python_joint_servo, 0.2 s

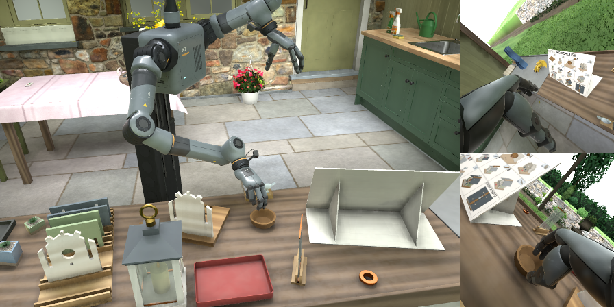R joints 13 54 -55 99 -12 -72 109, 535 -342 881, 20 -18 -96, 72 -64 27, 36, tips 17 20 124, 26 73 125, 6 73 125, -13 40 67. L joints 106 43 -73 91 -103 85 -108, 537 -60 1297, 0 0 -100, -100 0 0, 96, tips 17 13 122, 29 -106 123, 6 -107 125, -18 -107 121. Torso joints 797. Base. Camera 861 -1327 1640, -35 81 -47, 92 38 -3
right.servo_j([0.220, 0.946, -0.953, 1.728, -0.206, -1.262, 1.895])
right.gripper.move(0.036)
right.move_thumb(0.017, 0.020, 0.124)
right.move_index(0.026, 0.073, 0.125)
right.move_middle(0.006, 0.073, 0.125)
right.move_ring(-0.013, 0.040, 0.067)
left.servo_j([1.851, 0.757, -1.273, 1.592, -1.802, 1.482, -1.894])
left.gripper.move(0.096)
left.move_thumb(0.017, 0.013, 0.122)
left.move_index(0.029, -0.106, 0.123)
left.move_middle(0.006, -0.107, 0.125)
left.move_ring(-0.018, -0.107, 0.121)
torso.move(0.797)
base.move(0.000, 0.000, 0.000)

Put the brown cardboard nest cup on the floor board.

right.servo_j([0.220, 0.900, -0.974, 1.643, -0.246, -1.217, 1.925])
right.move_index(0.026, 0.072, 0.125)
